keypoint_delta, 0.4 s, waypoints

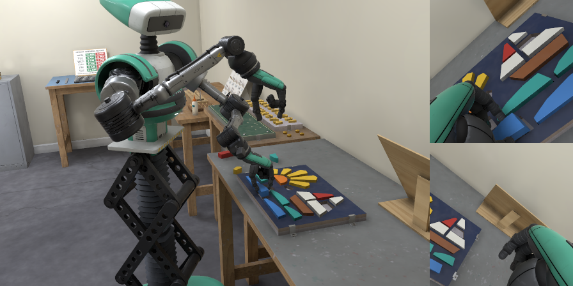R 135 302 1118, 1 100 0, 97 -1 23, 27, tips 15 18 125, 15 76 126, 7 44 74, -10 40 66, -21 39 60. L 136 622 1344, 4 100 0, -99 4 -16, 13, tips 14 -27 125, 15 -66 126, 7 -43 68, -9 -41 61, -21 -40 55. Base. Camera 1522, -2 32 95, 100 5 0

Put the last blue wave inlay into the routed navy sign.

R500500500495500498504500500t500500500m500500500r500500500l500500500 L502503499511500498486501496t500495499i500505499m500500501r500500500l500500500 B500500500
